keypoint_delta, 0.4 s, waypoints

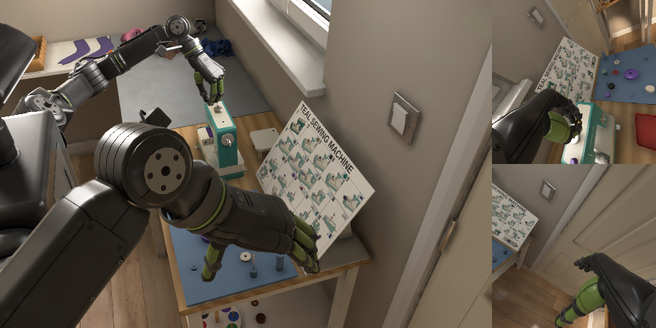R 6 419 314, 0 100 0, 96 0 29, 96, tips 15 -12 123, 21 106 124, 4 106 125, -13 107 122, -28 104 102. L -118 654 1081, -1 100 1, -85 -1 53, 4, tips 15 -35 124, 24 -54 125, 6 -55 125, -10 -43 56, -22 -42 51. Base. Camera 930, -1 64 77, 100 1 0

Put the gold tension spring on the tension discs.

R501500500 L519511543501499498495499506t500489496i498505498m499505497r500500500l500500500
